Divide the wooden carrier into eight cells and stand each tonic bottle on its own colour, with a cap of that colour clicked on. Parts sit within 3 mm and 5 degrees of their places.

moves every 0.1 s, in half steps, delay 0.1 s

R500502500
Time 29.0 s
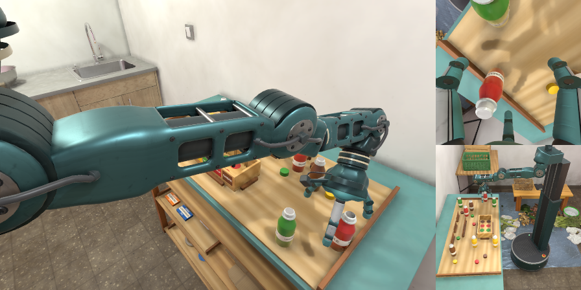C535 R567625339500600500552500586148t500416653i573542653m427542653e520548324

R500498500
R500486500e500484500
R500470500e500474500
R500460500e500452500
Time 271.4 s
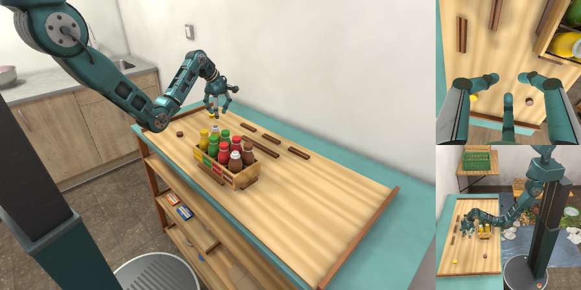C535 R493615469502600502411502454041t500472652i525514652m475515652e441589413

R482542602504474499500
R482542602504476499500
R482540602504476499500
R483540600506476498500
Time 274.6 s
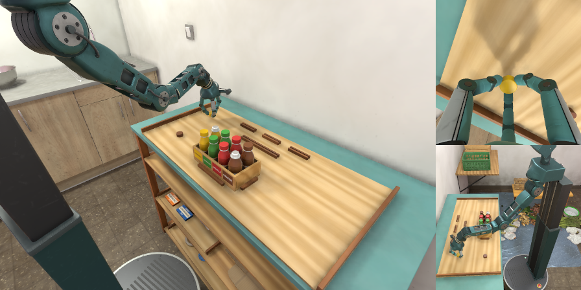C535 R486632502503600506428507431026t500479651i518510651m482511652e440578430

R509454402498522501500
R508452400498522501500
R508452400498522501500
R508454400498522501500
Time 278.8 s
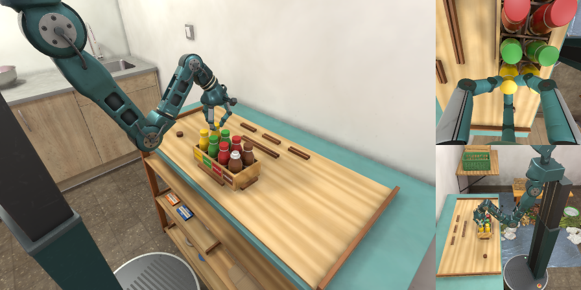C535 R492610434500600499403500475023t500481650i517510650m483510650e437596398

R500508500t500527485i466480474m535480474
R499508498t500522489i471483481m529483481
R499506498t500517492i478487487m522487486
Rt500511496i485491493m515491492
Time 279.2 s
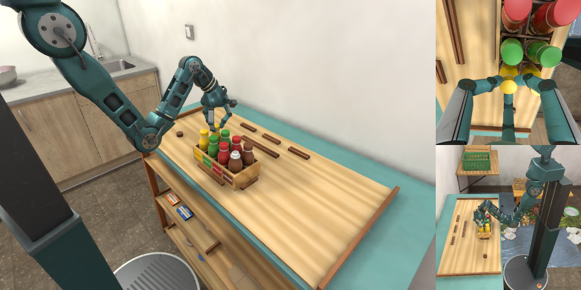C535 R492612434500600500403500475024t500480651i518510651m482510651e436597397

Rt500509497i488493494m512493494
R501504502t500508497i489494495m511494495
Rt500506498i492495497m508495497
Rt500502499i497498499m503498499
Rt500499500i499500500m500500499
Rt500499500i501500500m499500500
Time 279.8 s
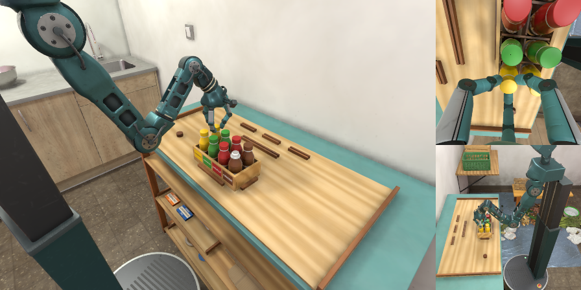C535 R492612434501600500403501475028t500478652i519511652m481511652e436597397

Rt500498500i501501500m499501500
R500502500t500498500i502501500m498501500
Rt500496500i503502500m497502500
Rt500498500
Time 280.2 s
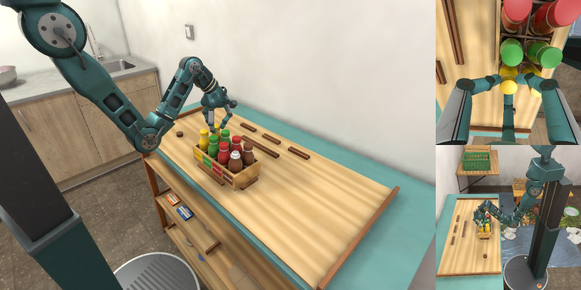C535 R492612434500600500403500475032t500476652i521512652m479512652e436597397

Rt500498500i503502500m497501500
Rt500498500
Rm498501500
R501498502
Rt500499501m499501501
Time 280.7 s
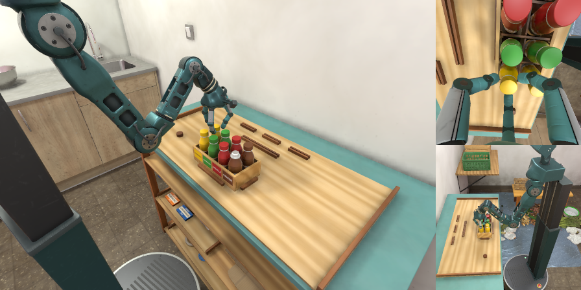C535 R492612434500600500403500475039t500472652i524514652m476514652e436597397

R500498500
R499496498i501500500
R500492500
R498488501
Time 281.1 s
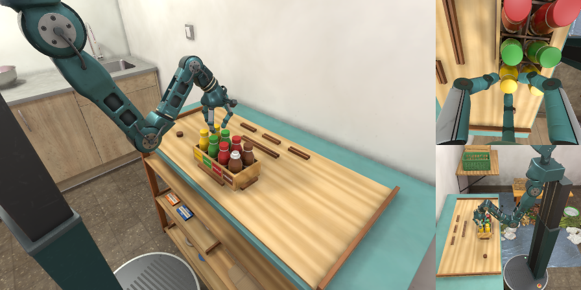C535 R492611434500600500403500475041t500472653i525514652m475515653e437597397

R495480503
R489476511
R473478524500502500500
R457484539
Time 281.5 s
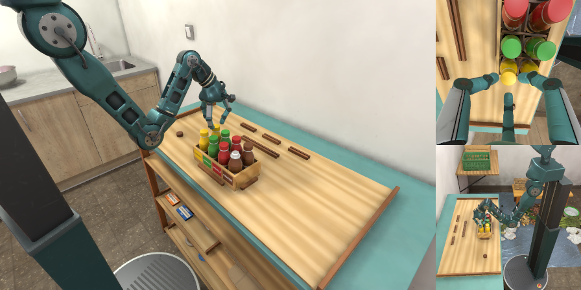C535 R490607436500600500403501475041t500472653i525514652m475514653e438596399

R441508551500504500500
R435534557
R435548557499504502500
R434550555501504502500
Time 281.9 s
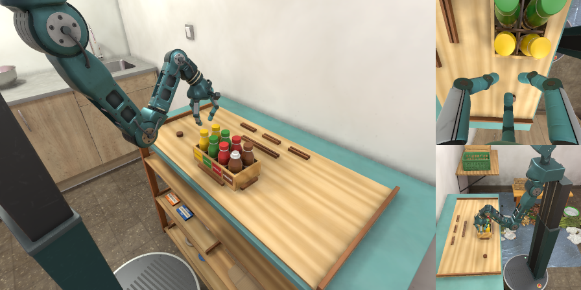C535 R477611447501600500403500477041t500472653i525514652m475514653e432596403

R436552554500504500500
R436552556500504500500
R435552557501504502500
R434552555501504502500
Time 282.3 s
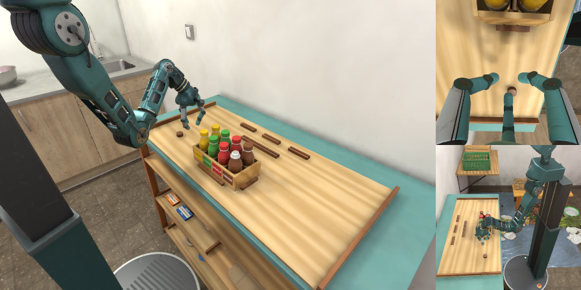C535 R463622459500600499402500481041t500472653i525514652m475514653e424598404

R440550553502504499500
R446548548502504499500
R463538533
R478526518
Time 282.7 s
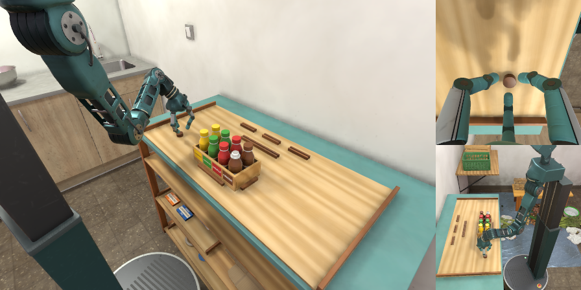C535 R450633470500600499401500483041t500472653i525514652m475514653e419597406

R492512508
hold
hold
hold
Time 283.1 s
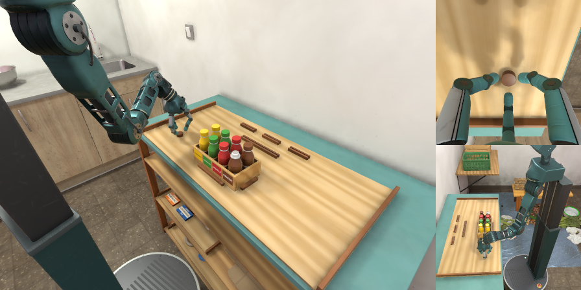C535 R449635472500600500401500483041t500472653i525514652m475514653e418597407

hold
R499516498t500506500i496498500m505497500
R498530499
R498526501t500506500i496498500m505497500
R500516500t500506500i496498500m505497500
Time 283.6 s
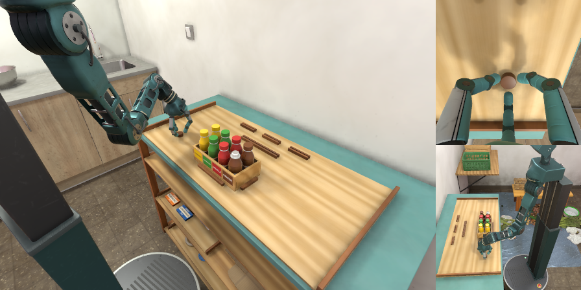C535 R448638472500600500401500483034t500476653i523513652m478513653e418597406

Rt500506500i496498500m505497500
Rt500503499i497498499m504498498
Rt500508496i489494495m512493494
Rt500514493i481489490m519489489
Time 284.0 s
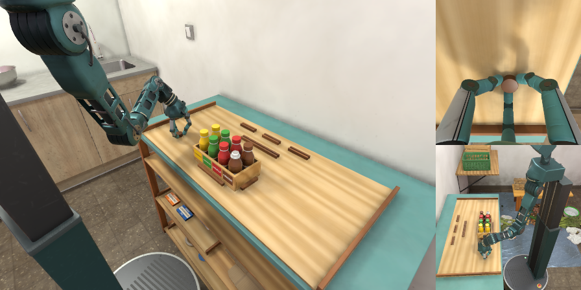C535 R448640472500600500401500483029t500480653i521512653m480511654e418598406

Rt500516492i479488488m521488488
hold
Rt500514493
R502498499m520489489
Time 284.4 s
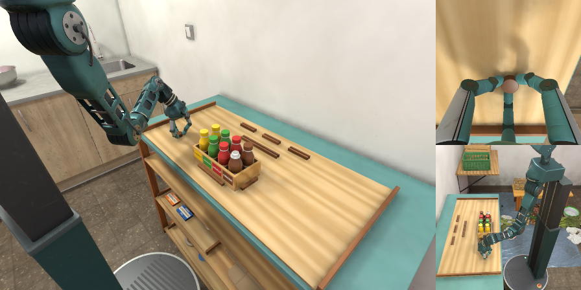C535 R448641472500600500401500483026t500482652i520512652m482511652e418598406

R505486495500502500500
R510472485
R524456467500506500500
R539444446500508500500
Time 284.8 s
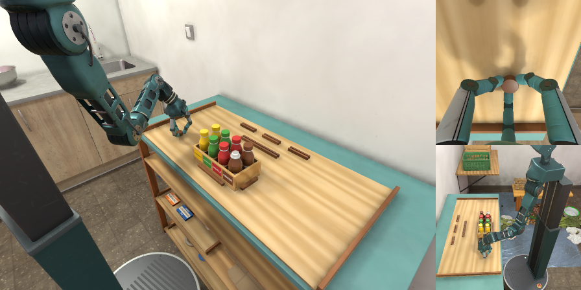C535 R450637470500600500401500484026t500482652i520512652m482511652e418598405

R549436435500510500500
R552436430498510501500i479489489m521490489
R552438430498510501500i479489489m521490489
R552438432500512500500i479489489m521490489
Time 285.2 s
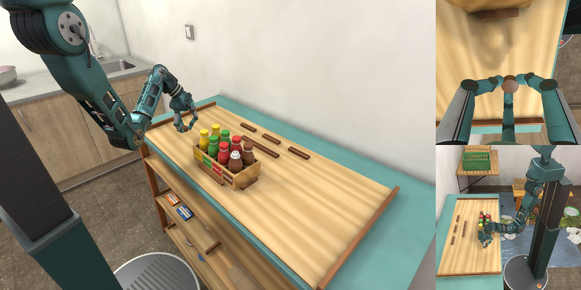C535 R459624457500600500400500491026t500482652i520512652m482511652e421599401

R552438430505512495500i479489489m521490489
R551438426510512489500i479489489m521490489
R550442424509512487500i479489489m521490489
R554448423504512491500i479489489m521490489
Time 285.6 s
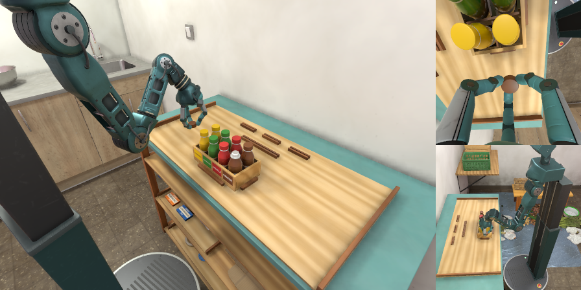C535 R471611442504600505400504500026t500482652i520512652m482511652e425599398

R560468422499512496500i479489489m521490489
R563486419496512501500i479489489m521491489
R565498416493514504500i479489489m521491489
R566502416493514506500i479489489m521491489
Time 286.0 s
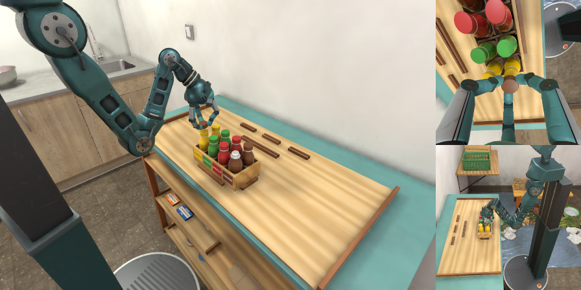C535 R483603424507600506401507509026t500482652i520512652m482511652e432599395

R566502416494514508500i479489489m521491489
R566502416494514508500i479489489m521491489
R563504417495514505500i479489489m521491489
R556504425499512502500t500513494i478489489m521491489
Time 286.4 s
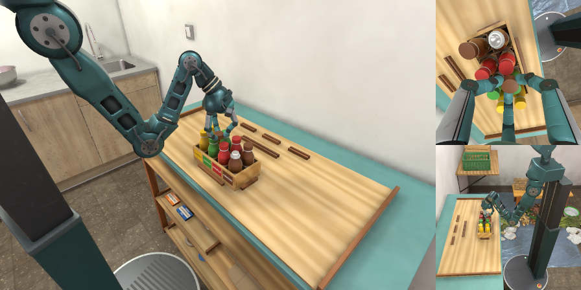C535 R498604405501600501402501520026t500482652i520512652m482511652e441597390

R543504443498508501500i478490488m521491488
R526506464498506501500i478490488m521491488
R512504484i479490489m521492489
Ri479490489m521492489
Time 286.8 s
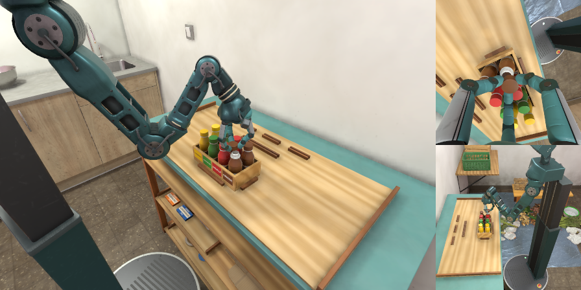C535 R507605392499600500404499527026t500481652i520512652m482510652e447595386

R499500502499500498500i479490489m521492489
Ri479490489m521492489
R500500500t500518491i473486484m527489485
R502506501t500531479i459478465m541480466
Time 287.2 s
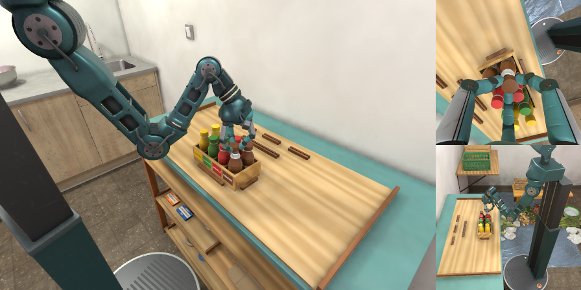C535 R508605392500600500404500527026t500481652i520512652m482510652e447595386

R505514503t500540468i451473447m548475448
R503516503t500540468i451473446m548475447
R501514502i451473446m548475447
R500518500502498499500t500537471i450473446m548475449
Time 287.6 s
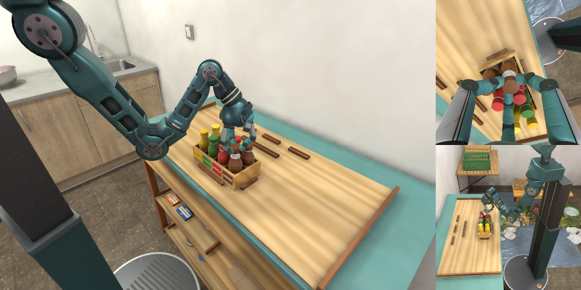C535 R508607392500600500404500527023t500484650i520512651m483510651e446595386

R500524500i450473446m548475449
R499526498i450473446m548475449
R500526500i450473446m548475449
R498526501i450473446m548475449
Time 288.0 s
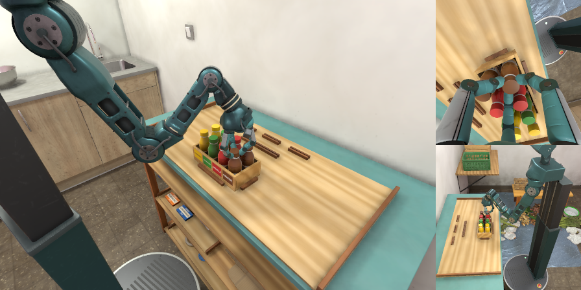C535 R509612392500600500403500526023t500484650i520512651m483510651e443597384

R498534501i451473448m548476449
Rt500538469i452472451
hold
hold
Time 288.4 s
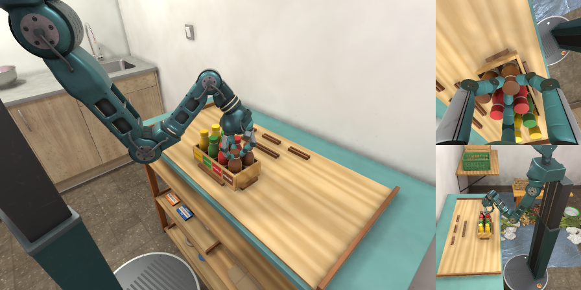C535 R509613392502600501404502526023t500485649i520512650m483510650e442597384

hold
R496522501
R494516502
R496508501499500502500
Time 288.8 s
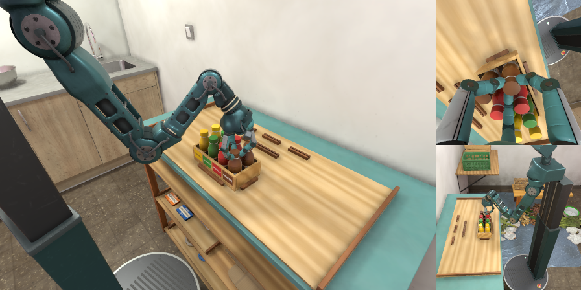C535 R509613392501600501404501526023t500485649i521512650m483510650e442597384

R496500501
R498492501
R498486501
R500488500
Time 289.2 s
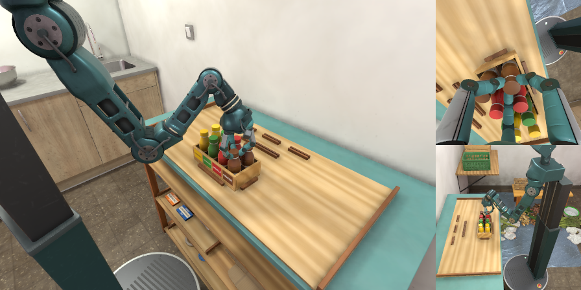C535 R508612392500600500403500526023t500486649i521512651m483510650e443597385

hold
hold
R501502498t500535473i452472453m545474453
R505504497499500502500t500531478i456474461m542476461
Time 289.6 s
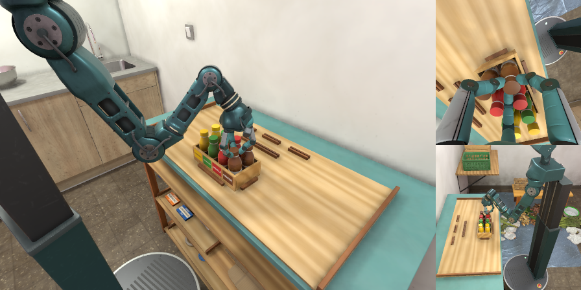C535 R508611392500600500403500526023t500486649i521512651m483510650e443597385

R503506497t500526483i460477469m537479469
R501508498t500521488i466480477m532481477
Rt500516492i472484483m526485483
Rt500510496i479488490m519489490
